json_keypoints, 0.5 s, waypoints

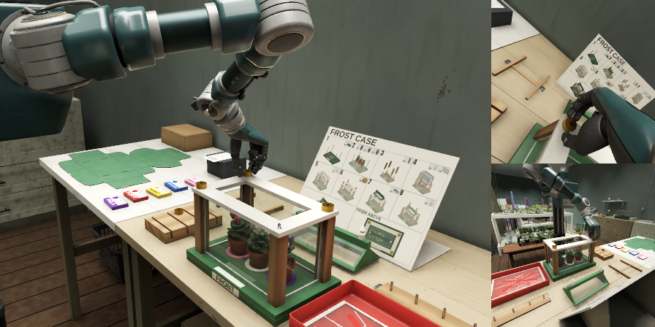R 534 -45 213, 0 -1 -100, 100 5 0, 27, tips 15 26 124, 23 68 125, 6 68 125, -10 40 66, -21 39 59. Base. Camera -139 -849 565, 61 73 -30, 77 -64 1
{"arm": {"points": [533.0, -44.7, 333.3, 510.3, -46.5, 213.2, 556.9, -44.2, 213.4], "thumb": [15.2, 26.5, 124.4], "index": [23.5, 68.1, 125.1], "middle": [6.3, 68.0, 125.2], "ring": [-9.9, 40.1, 65.7], "little": [-21.1, 39.2, 59.2]}, "base": [0.0, 0.0, 0.000]}

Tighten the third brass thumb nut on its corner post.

{"arm": {"points": [533.6, -45.1, 333.0, 516.4, -48.1, 212.8, 554.1, -43.0, 213.3], "thumb": [15.9, 32.9, 123.6], "index": [23.9, 64.0, 125.3], "middle": [6.3, 62.6, 124.5], "ring": [-10.8, 40.1, 66.2], "little": [-21.7, 39.3, 58.7]}, "base": [0.1, 0.0, 0.000]}
